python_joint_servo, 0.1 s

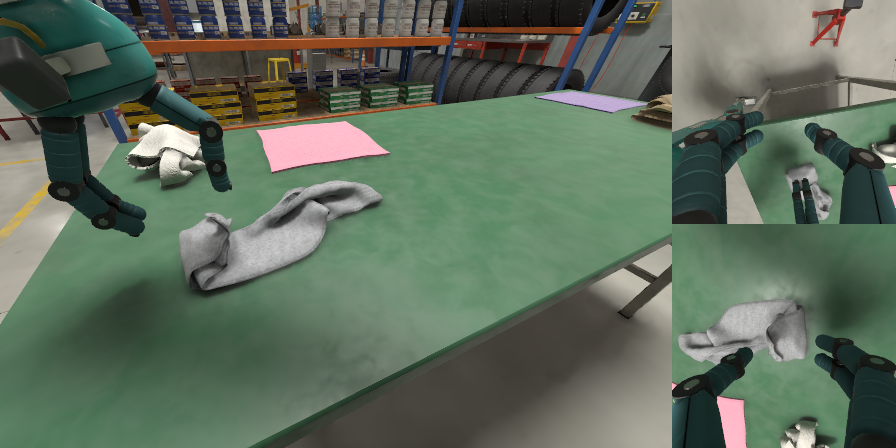R joints 107 9 -89 68 95 -87 -26, 440 94 914, 5 -21 -98, -26 94 -21, 69, tips 0 -44 145, 12 42 146, -12 42 146. L joints 111 94 -103 120 -76 76 42, 379 341 1001, 0 0 -100, 100 -3 0, 45, tips 0 32 145, 12 -30 146, -12 -31 146. Torso joints 478. Base. Head -11 37. Camera 193 -17 1045, 78 -16 -60, -20 -98 0
right.servo_j([1.862, 0.158, -1.555, 1.179, 1.665, -1.522, -0.462])
right.gripper.move(0.069)
right.move_thumb(0.000, -0.044, 0.145)
right.move_index(0.012, 0.042, 0.146)
right.move_middle(-0.012, 0.042, 0.146)
left.servo_j([1.944, 1.643, -1.794, 2.087, -1.323, 1.329, 0.731])
left.gripper.move(0.045)
left.move_thumb(0.000, 0.032, 0.145)
left.move_index(0.012, -0.030, 0.146)
left.move_middle(-0.012, -0.031, 0.146)
torso.move(0.478)
base.move(0.000, 0.000, 0.000)
head.move(-0.201, 0.648)

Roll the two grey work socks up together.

right.servo_j([1.867, 0.052, -1.603, 1.071, 1.641, -1.568, -0.465])
right.move_index(0.012, 0.043, 0.146)
right.move_middle(-0.012, 0.043, 0.146)
left.servo_j([1.944, 1.642, -1.794, 2.087, -1.323, 1.328, 0.732])
head.move(-0.202, 0.646)
